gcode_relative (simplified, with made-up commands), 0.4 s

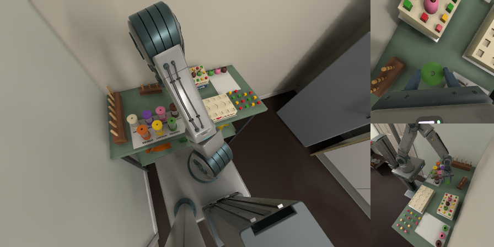R 579 12 128, 14 -25 -96, -83 -56 3, 57. Base. Camera -15 127 733, 45 -17 -88, -35 -94 0

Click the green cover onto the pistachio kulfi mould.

G91 G1 X-93.2 Y17.7 Z20.6 A0.9 B1.8 C-7.1 S47.3
